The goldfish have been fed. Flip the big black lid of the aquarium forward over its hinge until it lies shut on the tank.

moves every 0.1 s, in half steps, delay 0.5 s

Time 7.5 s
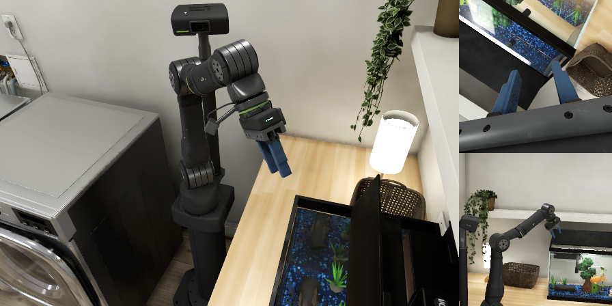C539 R525612376536583457471553579046

R545486484483472515500
R542486486483470517500
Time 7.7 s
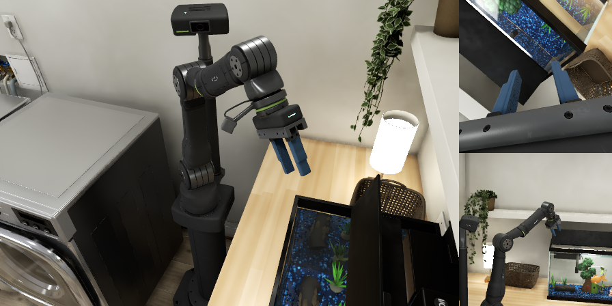C539 R533610374536582456458556571046

R534490489483470519500
R528490491483470519500
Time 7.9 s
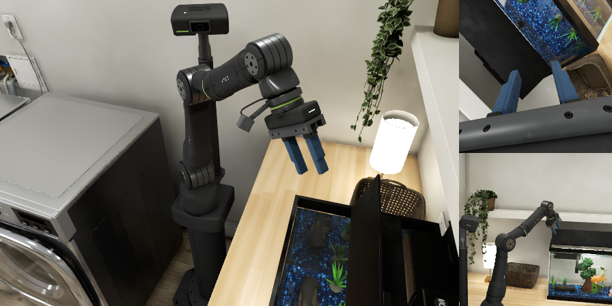C539 R539608372536581454447558562046

R516492493486480513500
R508498498494492504500
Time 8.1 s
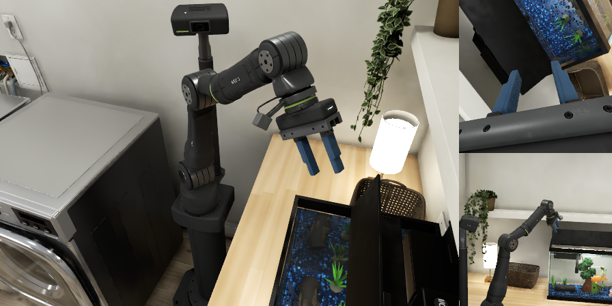C539 R545607370536581453437558552046

hold
hold
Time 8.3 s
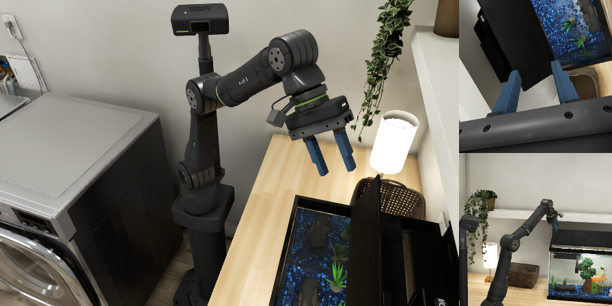C539 R549605368536580452428556540046

R502502498
R522508491
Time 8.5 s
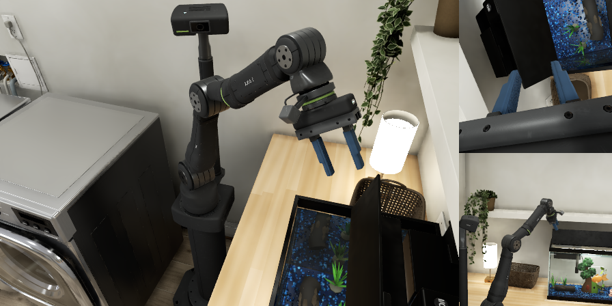C539 R552604367535579451421553529046

R544516486
R555532482
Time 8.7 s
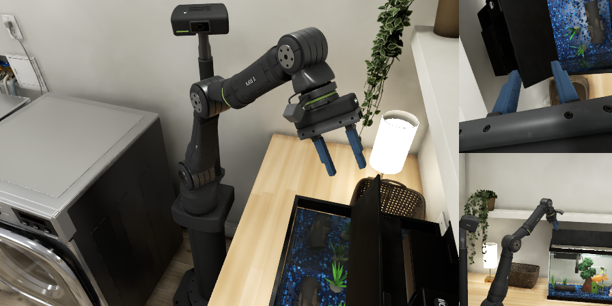C539 R553604367536579450420553527046

R551540482
R540546486
R520540493
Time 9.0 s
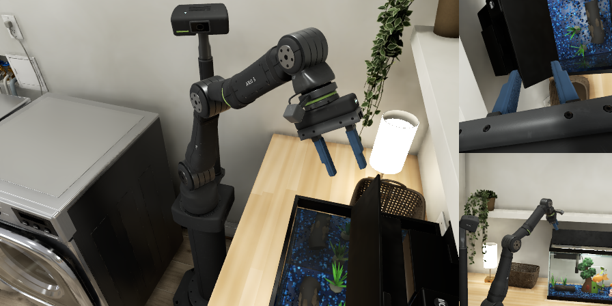C539 R553604367536579450420553527046

R494526502502500500500
R470514509502500500492
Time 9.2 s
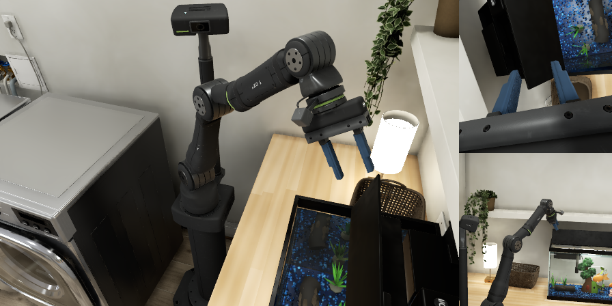C539 R557606366536579450420553527046

R453502516502498500500
R445500520504498500484
